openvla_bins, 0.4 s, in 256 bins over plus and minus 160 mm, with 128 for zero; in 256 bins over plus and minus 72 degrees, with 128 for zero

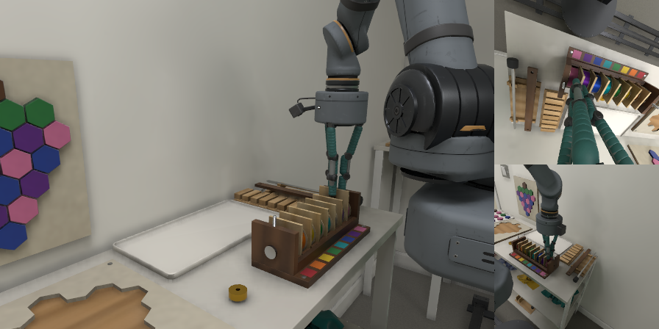R 184 49 727, -1 97 23, 37 22 -90, 10. Base. Camera 308, 0 -97 -23

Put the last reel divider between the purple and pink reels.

129 135 129 128 128 128 12 128 128 128
